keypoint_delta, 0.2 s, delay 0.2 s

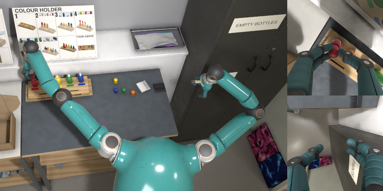R 444 1304 933, -6 97 25, -19 -25 95, 53, tips 0 -36 145, 12 34 147, -12 34 147. L -469 1398 1027, -16 99 1, 70 11 70, 10, tips 0 13 144, 12 -12 145, -12 -15 146. Base. Camera 1526, 9 83 55, 99 -11 0

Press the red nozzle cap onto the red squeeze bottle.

R500500500501501496499499504t500501500i500500500m500500500 L500506501493500492506502506t500475487i500520490m500525487 B500500500
